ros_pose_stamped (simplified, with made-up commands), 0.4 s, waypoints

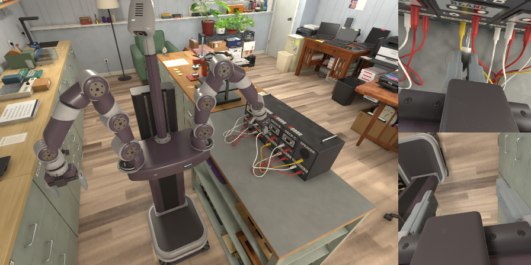R 149 -436 185, 0 0 -100, 0 -100 0, 94. L 118 547 175, 1 41 -91, 100 -1 1, 12. Base. Camera 831 -154 889, -73 30 -62, 39 92 0
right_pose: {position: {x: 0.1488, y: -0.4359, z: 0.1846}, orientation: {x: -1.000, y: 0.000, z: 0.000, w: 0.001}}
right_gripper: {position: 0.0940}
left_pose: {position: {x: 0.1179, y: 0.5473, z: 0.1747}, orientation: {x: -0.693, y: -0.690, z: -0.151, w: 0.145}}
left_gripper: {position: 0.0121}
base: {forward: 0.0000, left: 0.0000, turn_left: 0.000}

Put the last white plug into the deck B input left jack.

right_pose: {position: {x: 0.1491, y: -0.4347, z: 0.1850}, orientation: {x: -1.000, y: 0.000, z: 0.000, w: 0.001}}
left_pose: {position: {x: 0.0909, y: 0.5545, z: 0.1158}, orientation: {x: -0.678, y: -0.704, z: -0.144, w: 0.156}}
left_gripper: {position: 0.0000}
base: {forward: -0.0001, left: 0.0002, turn_left: 0.000}
